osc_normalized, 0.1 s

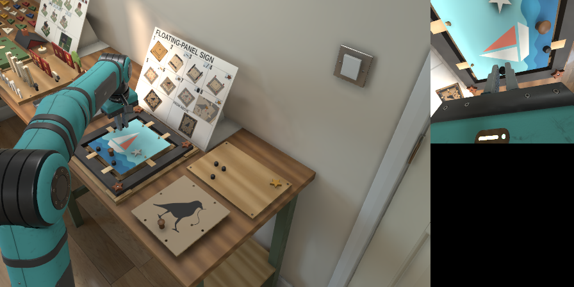R 739 -302 883, 10 4 -99, -35 94 0, 13. Base. Camera -246 -197 1642, 68 -31 -67, -41 -91 0

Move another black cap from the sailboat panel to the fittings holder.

[-0.116, -0.086, -0.004, 0.000, 0.000, 0.000, 1.00, 0.000, 0.000, 0.000]
